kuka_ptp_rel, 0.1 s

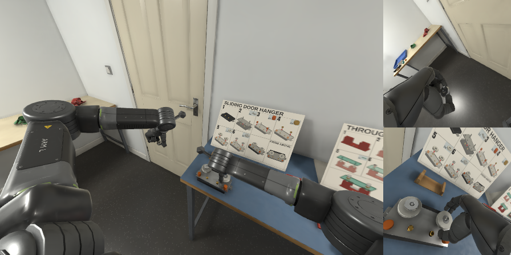R joints 80 -7 -96 75 -136 87 -82, 497 126 46, 0 0 -100, 98 -20 0, 51, tips 14 14 125, 24 80 125, 6 79 125, -10 43 56, -22 41 52. L joints 118 67 -126 108 63 -94 117, 436 461 138, 1 0 -100, -21 -98 0, 11, tips 18 -28 107, 18 -64 108, 7 -45 65, -10 -42 58, -22 -41 52. Torso joints 325. Base. Camera 79 50 577, 71 44 -55, 52 -85 -1

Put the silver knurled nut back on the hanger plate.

R: GRIP(56.1)
R: SET_ring({ring_x 0.1, ring_y -0.5, ring_z 1.5})
R: SET_little({little_x 0.4, little_y -0.4, little_z 1.5})
L: GRIP(7.6)
